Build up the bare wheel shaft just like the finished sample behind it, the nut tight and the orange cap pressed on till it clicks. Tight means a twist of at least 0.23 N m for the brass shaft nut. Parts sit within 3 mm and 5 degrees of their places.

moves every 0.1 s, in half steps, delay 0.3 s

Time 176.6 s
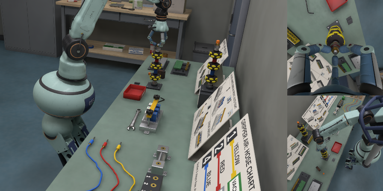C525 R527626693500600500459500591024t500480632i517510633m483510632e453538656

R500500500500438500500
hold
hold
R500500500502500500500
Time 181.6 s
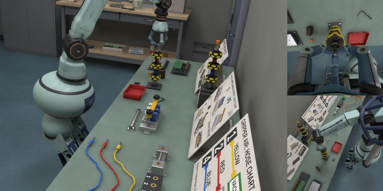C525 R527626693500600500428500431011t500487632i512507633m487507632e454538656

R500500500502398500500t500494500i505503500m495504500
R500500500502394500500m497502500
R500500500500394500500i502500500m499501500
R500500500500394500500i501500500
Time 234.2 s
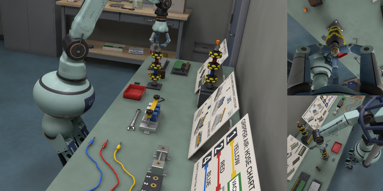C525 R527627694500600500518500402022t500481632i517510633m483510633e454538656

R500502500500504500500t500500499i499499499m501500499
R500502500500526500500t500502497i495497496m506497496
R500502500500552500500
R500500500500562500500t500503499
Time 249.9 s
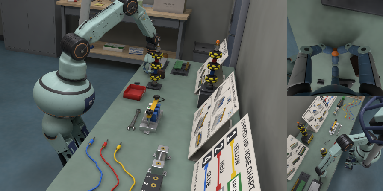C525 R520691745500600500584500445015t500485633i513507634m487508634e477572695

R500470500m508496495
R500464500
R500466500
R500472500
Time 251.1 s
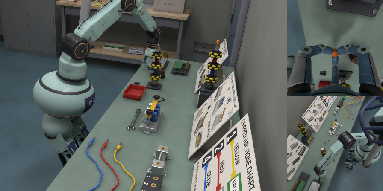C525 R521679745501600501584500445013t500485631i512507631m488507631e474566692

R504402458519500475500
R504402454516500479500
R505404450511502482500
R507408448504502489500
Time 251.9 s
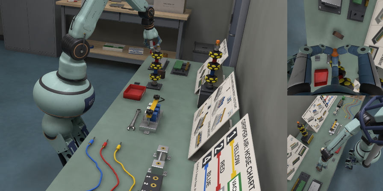C525 R523640729527594520582488443012t500486631i512507631m488507632e451538664

R514432421481500527500
R516454415483500525500
R516474413485500524500
R511496431489500518500
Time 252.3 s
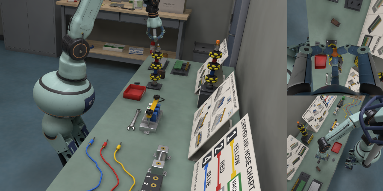C525 R525621714518598511583491445012t500486631i512507631m488507632e447535657

R508512455494500511500
R504512478
R501504492498500502500
hold
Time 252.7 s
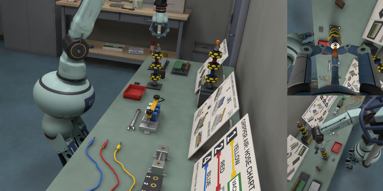C525 R527615696502600502584499445012t500486631i512507631m488507632e450536655

hold
R500512502
R498522502
R500522502
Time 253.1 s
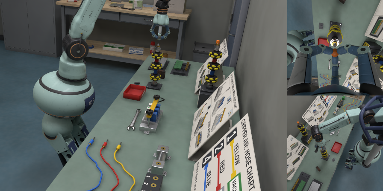C525 R527616693500600500584500445012t500486631i512507631m488507632e451537655

R500518502
R500516502
R500514500
R500510498
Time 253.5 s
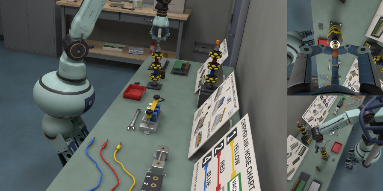C525 R527620694500600500584500445012t500486631i512507631m488507632e452537655

R501508496
hold
hold
hold
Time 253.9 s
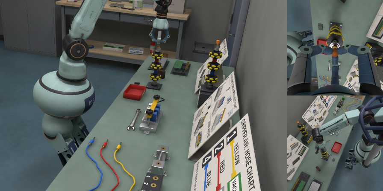C525 R527623694500600500584500445012t500486631i512507631m488507632e453537655

R500506500t500514490i481488483m520488482
R500514502t500519486i475485475m526485474
R500516502t500520485i475485474m526485472
R502512500
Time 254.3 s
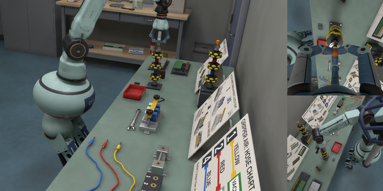C525 R527623693500600500584500445012t500486631i512507631m488507632e453537655

R502512502i474484474
hold
Rm527485472
hold
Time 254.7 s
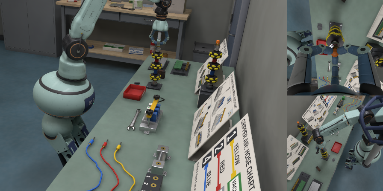C525 R527625693500600500584500445012t500486631i512507631m487507631e453538656

hold
R502508502
R502504502
R502500502
R502496502
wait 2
R502500502t500516489i479487481m522488480
R502502502t500506496i492495494m509495494
R502504502t500499500i501500500m499500500
R502500502t500497500i503501500m498501500
R502486500t500495500i504503500m496503500
R500468500t500483500i516509500m486509500
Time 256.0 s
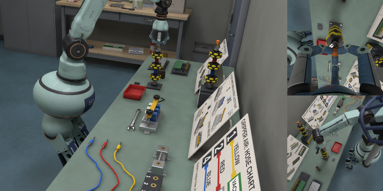C525 R527625693500600500584500445012t500486632i512507632m487507632e453538656

R498446500t500481506i524514514m474516513
R494434499500500498500t500473514i528516515m472516514
R476434489504500491500t500478513m481511510
R453440479507500483500
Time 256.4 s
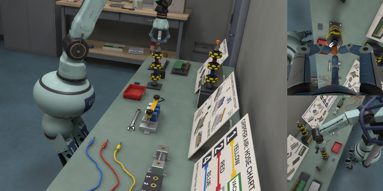C525 R527621693500600500584500445027t500477632i518510632m482511632e452537655

R432448471508500477500
R421458467511500474500
R425466468511500476500
R432468471510500477500
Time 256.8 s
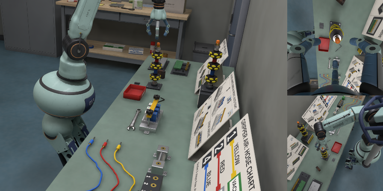C525 R522608691507600503584496445087t500449647i545526647m455526646e441533650

R449476478507500483500
R466484486506500489500
R485492493
R496498499500500500500
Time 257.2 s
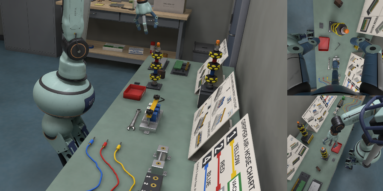C525 R507599685527596511582484444089t500447647i546526647m454527646e415530636

hold
hold
hold
hold
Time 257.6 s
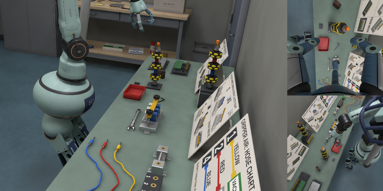C525 R502597683532594514581481444089t500447647i546526647m454527646e407531631

hold
hold
hold
hold
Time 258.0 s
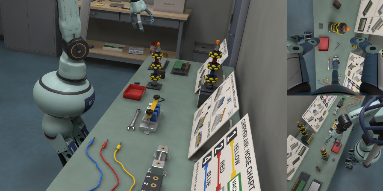C525 R502597683531594513581481444089t500447647i546526647m454527646e407531632

hold
hold
hold
hold
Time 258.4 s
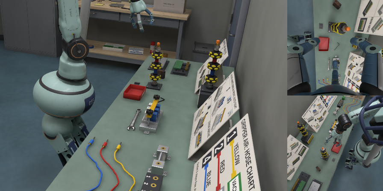C525 R502597683531594513581481444089t500447647i546526647m454527646e407531632

done
